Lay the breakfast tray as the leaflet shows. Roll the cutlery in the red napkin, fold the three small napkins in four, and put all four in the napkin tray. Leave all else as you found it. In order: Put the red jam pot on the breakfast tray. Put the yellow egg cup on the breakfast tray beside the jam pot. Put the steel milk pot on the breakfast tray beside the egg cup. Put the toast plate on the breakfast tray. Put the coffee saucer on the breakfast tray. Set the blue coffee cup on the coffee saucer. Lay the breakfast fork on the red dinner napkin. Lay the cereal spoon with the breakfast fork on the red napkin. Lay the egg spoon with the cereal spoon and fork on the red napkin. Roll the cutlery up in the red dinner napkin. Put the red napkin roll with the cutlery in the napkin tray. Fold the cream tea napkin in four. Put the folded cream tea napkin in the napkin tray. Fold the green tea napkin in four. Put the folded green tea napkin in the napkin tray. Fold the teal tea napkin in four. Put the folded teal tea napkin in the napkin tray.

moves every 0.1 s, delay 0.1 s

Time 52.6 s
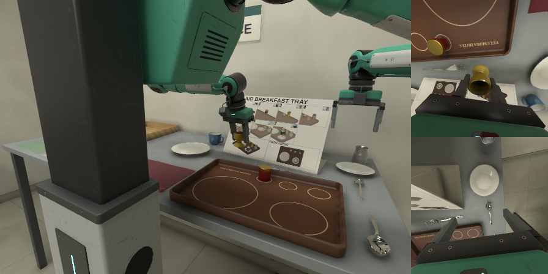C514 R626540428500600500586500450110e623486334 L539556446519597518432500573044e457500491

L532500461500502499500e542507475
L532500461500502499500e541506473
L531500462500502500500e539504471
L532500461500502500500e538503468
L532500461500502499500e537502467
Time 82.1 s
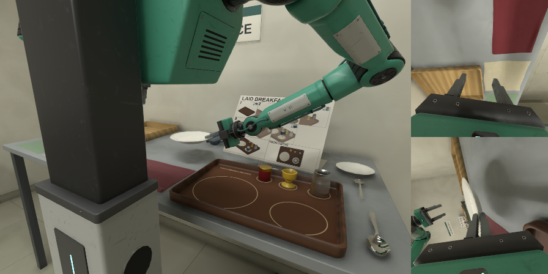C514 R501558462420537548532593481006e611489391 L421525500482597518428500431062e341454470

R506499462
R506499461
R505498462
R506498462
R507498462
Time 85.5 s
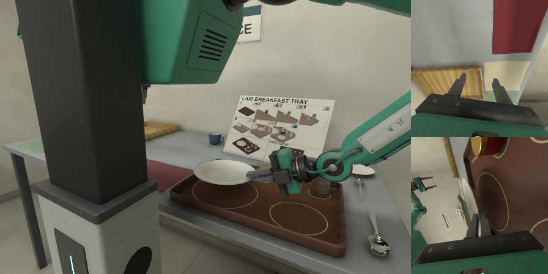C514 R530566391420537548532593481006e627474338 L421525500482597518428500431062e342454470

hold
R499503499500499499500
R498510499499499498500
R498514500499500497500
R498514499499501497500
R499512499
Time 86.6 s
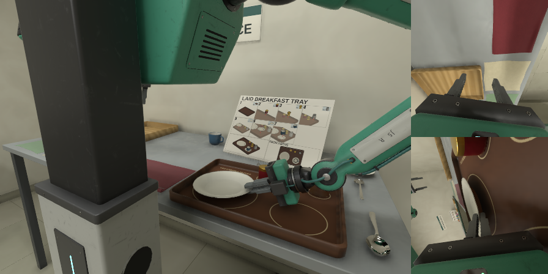C514 R529576392422541547536591479006e625481340 L421525500482597518428500431062e342454470

hold
hold
R500501499499500498510
R500501499499500498507
hold
hold
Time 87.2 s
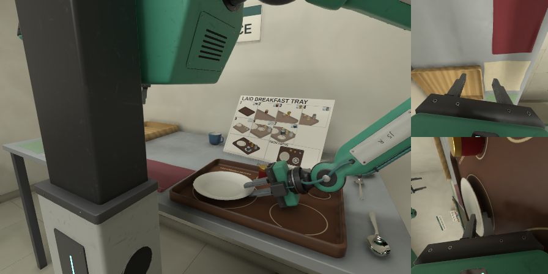C514 R529576391422543546537590478013e625481340 L421525500482597518428500431062e342454470

R499499500500500500504
hold
R499499499500500500504
hold
R500499499500500500504
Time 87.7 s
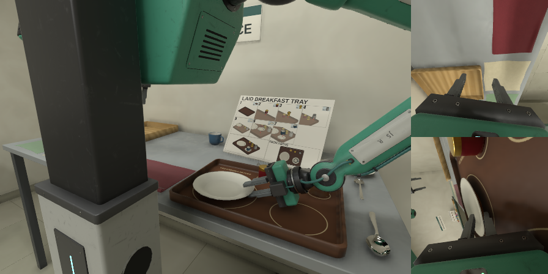C514 R529576392422543546537590478021e625481340 L421525500482597518428500431062e342454470

hold
R500500499500500500503
hold
R500501499500500500503
hold
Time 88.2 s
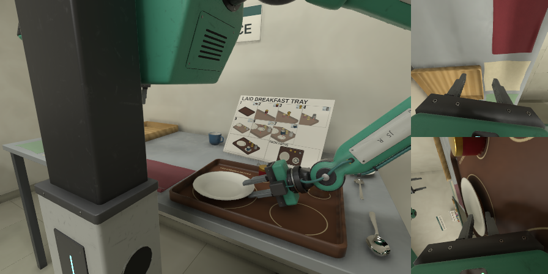C514 R529576392422542546536591478030e625481340 L421525500482597518428500431062e342454470

hold
hold
R505501496
R510501493
R513500491
R514499491
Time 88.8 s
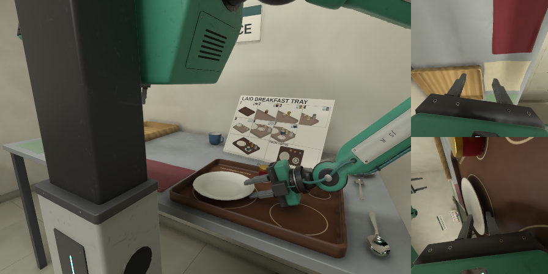C514 R531576390422542546536591478030e626479339 L421526500482597518428500431062e342454470

R514497491
R514494492
R516488490e503482485
R521484487e501479470
R531484484501505500500e498476455
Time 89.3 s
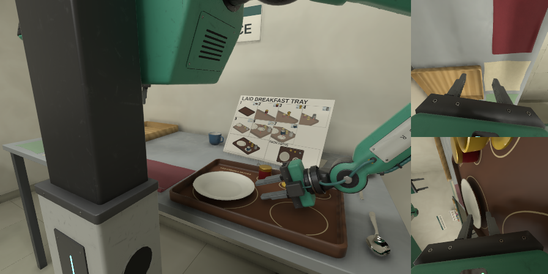C514 R539572386422543546537590478031e627470331 L421526500482597518428500431062e342454470

R541487483501510501500e493478449
R547491482501514501500e488482447
R550494483501516501503e484486448
R551495482502516501500e484486455
R552495482502516501500e486487467
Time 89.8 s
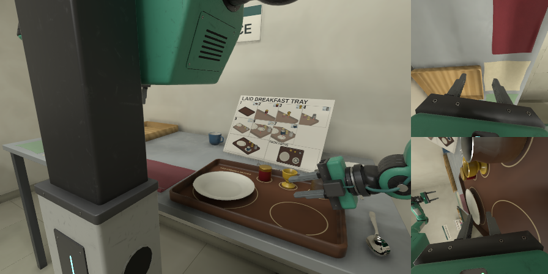C514 R562567377434541562530591472034e620461305 L421525500482597518428500431062e342454470

R552495484502516501500e489487476
R550495486501516501500
R550495492501516501500
R549496500501515501500
R549497511501513500500
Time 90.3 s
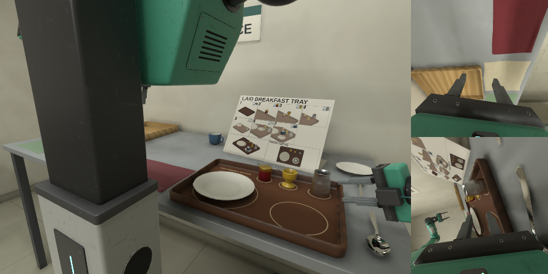C514 R589565370453539579520592467034e616455296 L421525500482597518428500431062e342454470

R548498519501511500500
R546499524500510500500
R546499527500510500500
R546499527500511500500
R547499527500511500503
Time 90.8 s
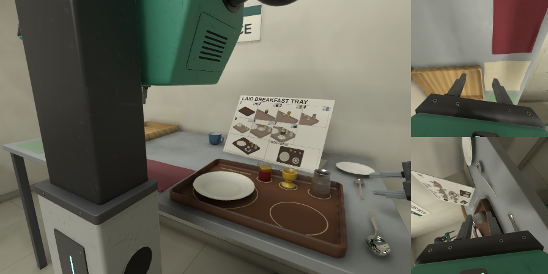C514 R617565383471538588512592464034e618458300 L421525500482597518428500431062e342454470

R544499529500511499500
R542500531500510499500
R535501535501507500500
R529503538501505500500e507517523
R521505540
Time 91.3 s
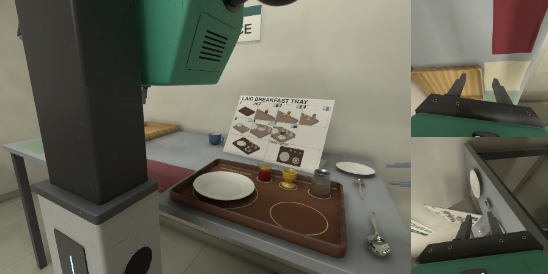C514 R637566398483538591507593463037e622464310 L421525500482597518428500431062e342454470

R515506538
R511504535
R508503528
R505503521
R504502515
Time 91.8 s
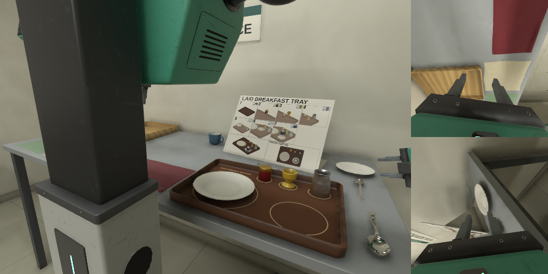C514 R644569416485537591506593463037e624471321 L421525500482597518428500431062e342454470

hold
R500499502
hold
hold
hold
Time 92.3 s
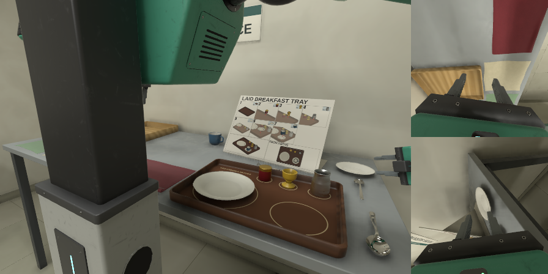C514 R645569419485538591506593463037e625472323 L421525500482597518428500431062e342454470

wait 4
R498504502
R496509505500500500497
R495512508
R496511507
R497509505
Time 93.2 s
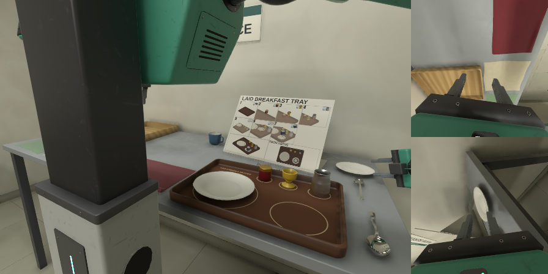C514 R644573421485538591506593463034e625475327 L421525500482597518428500431062e342454470

R498507502
R499507501
R499506501
hold
R499500500
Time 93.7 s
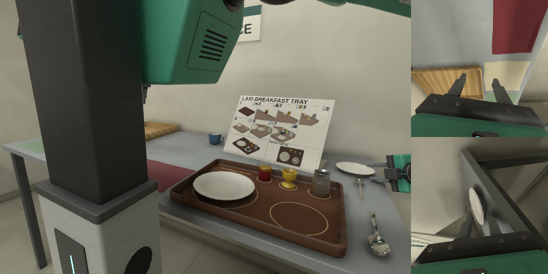C514 R643577423485538591506593463034e624478329 L421525500482597518428500431062e342454470

hold
hold
R499499502
R499500505
R498500507
R498500507
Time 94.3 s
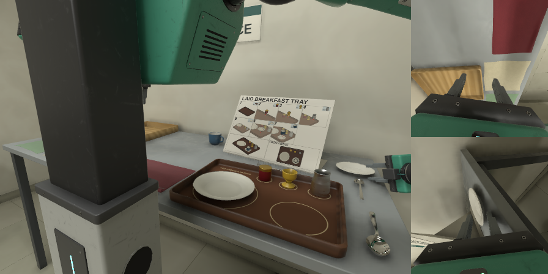C514 R643578424485538591506593463034e624479330 L421525500482597518428500431062e342454470

R498499507
R498499508
R498499508
R498499506
R499499504
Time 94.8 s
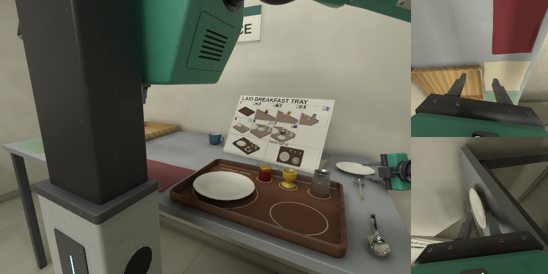C514 R642578428485538591506593463034e625479332 L421525500482597518428500431062e342454470

hold
hold
hold
R499499499500500500493
hold
hold
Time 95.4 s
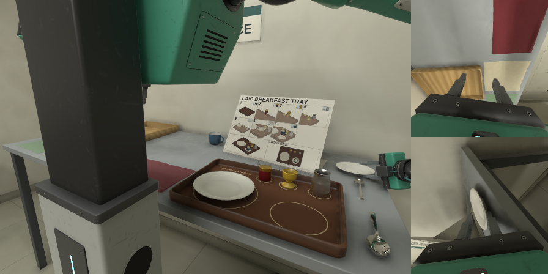C514 R642578429485538591506593463027e625480332 L421525500482597518428500431062e342454470

hold
R500499499500500500493
hold
hold
R499499499500500500493
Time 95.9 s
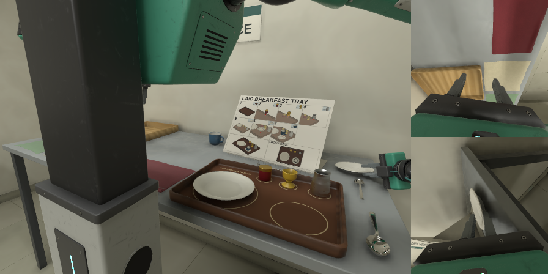C514 R642578429485538591506593463020e625480332 L421525500482597518428500431062e342454470

hold
R499499500500500500487
R499498500
hold
hold
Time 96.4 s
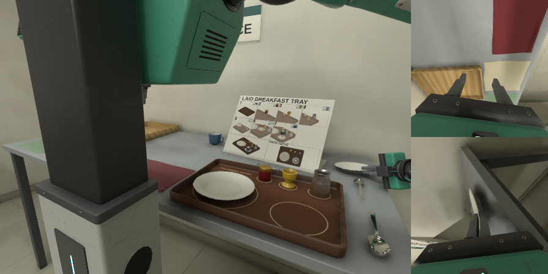C514 R642578429485538591506592462004e625479332 L421525500482597518428500431062e342454470

hold
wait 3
R500492498
R500485497
R500480496
R499480496
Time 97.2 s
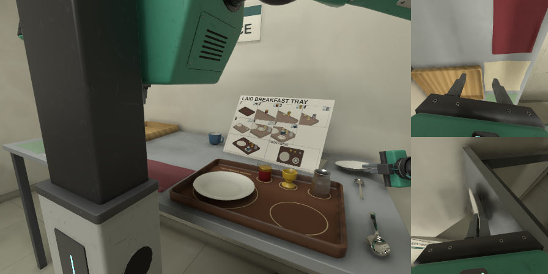C514 R643574428485538591506592462004e625476329 L421525500482597518428500431062e342454470

R500482496
R500485497501500500500
R500491498
hold
hold
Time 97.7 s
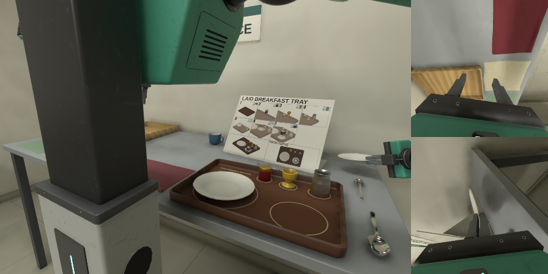C514 R643567427485538591506593463004e625472326 L421525500482597518428500431062e342454470

R498498493
R496497485
R495497478
R494497473
R495497468
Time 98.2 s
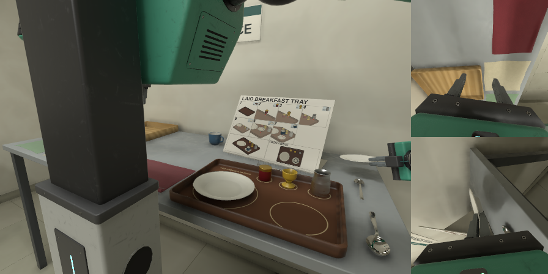C514 R641567419485538591506593463004e624470320 L421525500482597518428500431062e342454470

R494497465
R493497463
R492496462
R492496461
R491496462
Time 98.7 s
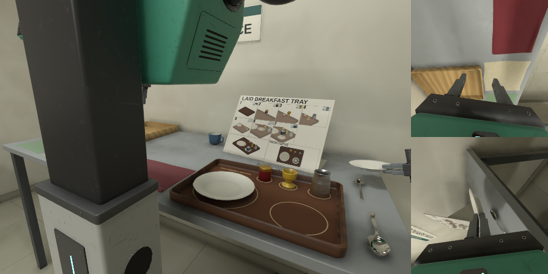C514 R637565398485538591506593463004e621464308 L421525500482597518428500431062e342454470

R489497463
R488497464
R485498465
R482498467
R478498468
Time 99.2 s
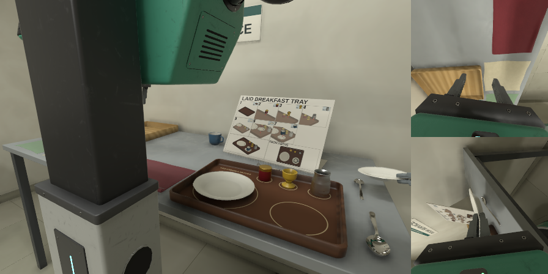C514 R631565381485538591506593463004e618458300 L421525500482597518428500431062e342454470

R476498469
R475498470
R475498470
R475499470
R474499470
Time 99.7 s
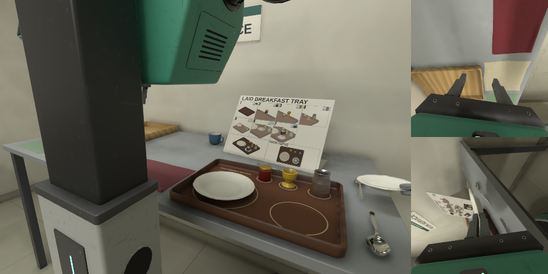C514 R618564366485538591506593463004e615453295 L421525500482597518428500431062e342454470

R474499472
R473498474
R471498478500499499500
R469499483500498499500
R466499488499497500500
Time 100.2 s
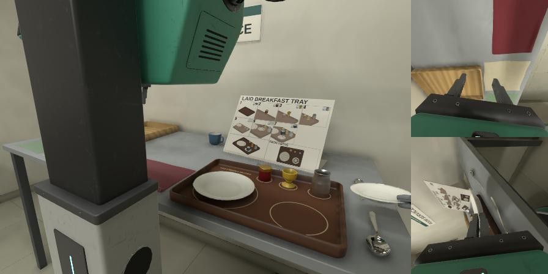C514 R603564354485538591507592463004e614450293 L421525500482597518428500431062e342454470

R464499492499496500500
R461499496499495500500
R460498499499495500500
R460498501498496500500
R460499501498496500500
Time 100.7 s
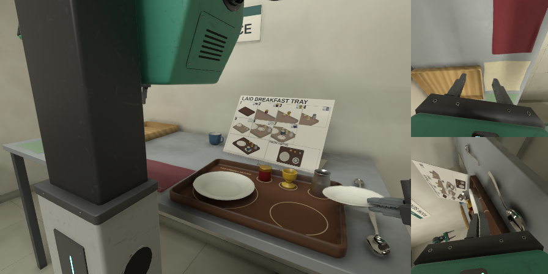C514 R584563352478541589510591460004e614450293 L421525500482597518428500431062e342454470

R461499501499496499500
R464500500499496499500
R470502501499497500500
R474503503498498500500
R478505504497499499500
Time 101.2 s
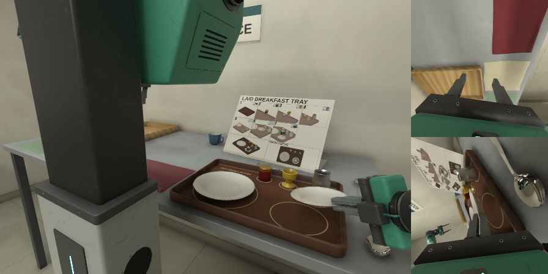C514 R567564354474544586513590458004e615454294 L421525500482597518428500431062e342454470

R481505504497499499500
R486505503
R489503502499500500500
R494501500
hold
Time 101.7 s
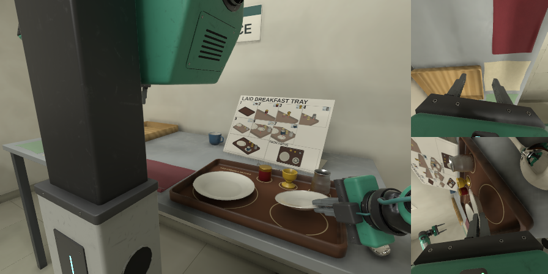C514 R560566355474547584514588455004e616458296 L421525500482597518428500431062e342454470

hold
hold
R498505502
R496510504500501500500
R496512504500502500500
R497511503
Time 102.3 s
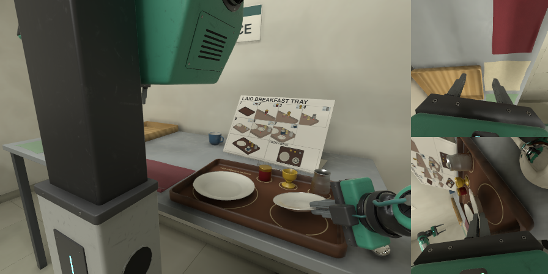C514 R559569357475547584513588455004e616462298 L421525500482597518428500431062e342454470

R497509502
R498507500
R499506499
R500506499
hold
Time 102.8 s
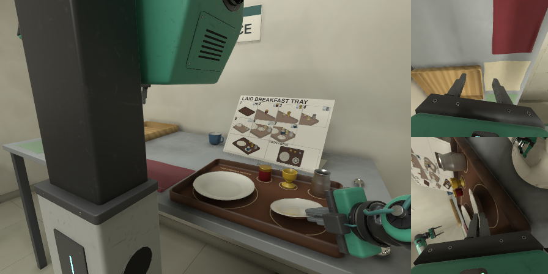C514 R558573357475547585513588455004e617467300 L421525500482597518428500431062e342454470

hold
hold
hold
R500504500501500500510
R500504500501500500508
hold
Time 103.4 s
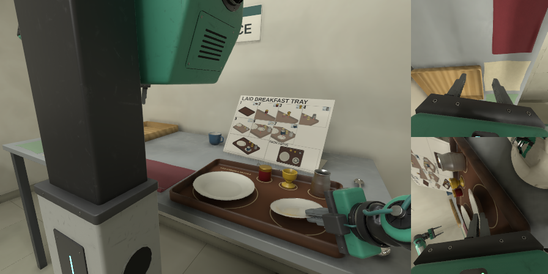C514 R558574357476548584514587454014e617466300 L421526500482597518428500431062e342454470

hold
R500502500503500501506
hold
hold
hold
R500501500503500501506
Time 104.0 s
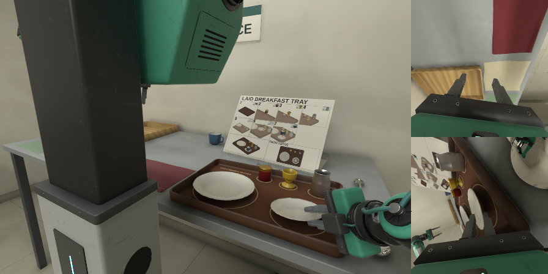C514 R558574357476550583514587452018e617466300 L421526500482597518428500431062e342454470

hold
hold
hold
R500502500503500501506
hold
hold
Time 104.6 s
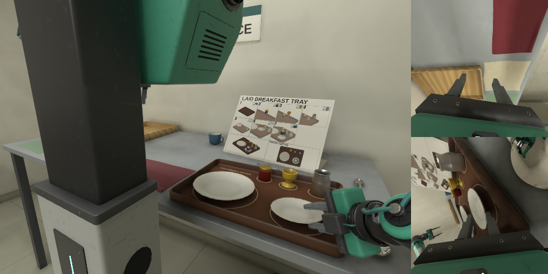C514 R558574357476549583514587453031e617466300 L421525500482597518428500431062e342454470

hold
R500502500503500501505
hold
R500501500503500501505
hold
R500501500503500500503
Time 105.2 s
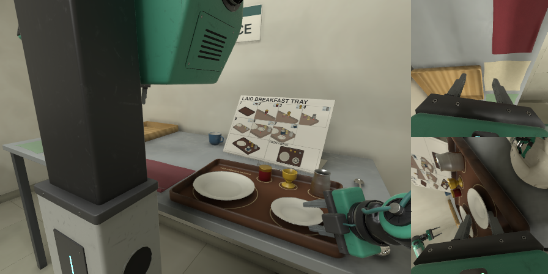C514 R558574357475550583514587452041e617466300 L421526500482597518428500431062e342454470

hold
R500502500503500501500
hold
hold
R501499497
R502496493
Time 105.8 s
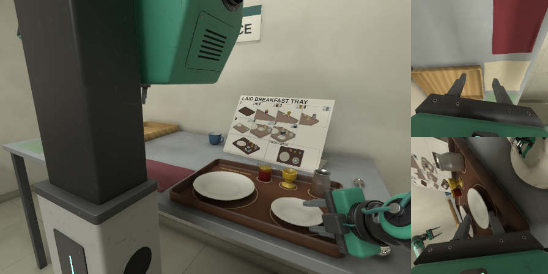C514 R558574357476549583514587453044e617466300 L421525500482597518428500431062e342454470

R503493489
R503492487
R502491487
R503488487
R503483487
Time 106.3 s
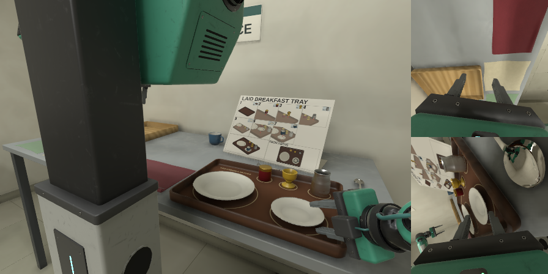C514 R560570351475547585513588455044e616461297 L421525500482597518428500431062e342454470

R503480488
R502482490
R502486492
R500492496
hold
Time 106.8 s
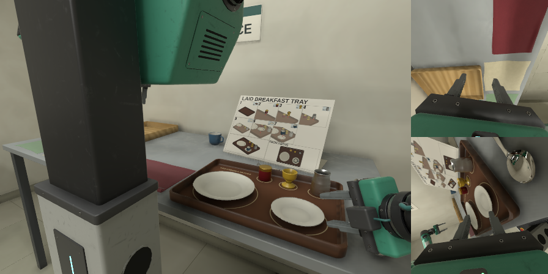C514 R561562347475547585513588455044e614452293 L421525500482597518428500431062e342454470

R500500499
hold
R501499498500501500503
R505495497500502500500
R512490495499503499506
